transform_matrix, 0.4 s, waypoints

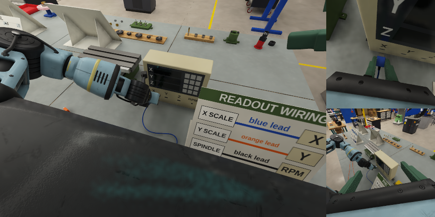R 354 -125 493, 52 74 -44, 85 -50 16, 110. L 483 210 55, 57 1 -82, 0 -100 -1, 23. Base. Head 17 54. Camera 78 22 575, 57 18 -80, 30 -95 0
right matrix: 0.105 0.850 0.516 0.354 0.455 -0.502 0.735 -0.125 0.884 0.158 -0.439 0.493; gripper: 0.110
left matrix: 0.822 0.001 0.569 0.483 -0.007 -1.000 0.012 0.210 0.569 -0.014 -0.822 0.055; gripper: 0.023
base: 0.000 0.000 0.000
head: 0.305 0.934

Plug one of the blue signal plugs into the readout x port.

right matrix: 0.106 0.849 0.518 0.354 0.458 -0.504 0.732 -0.125 0.883 0.159 -0.442 0.492
left matrix: 0.824 0.001 0.566 0.485 -0.012 -1.000 0.019 0.210 0.566 -0.022 -0.824 0.054; gripper: 0.000
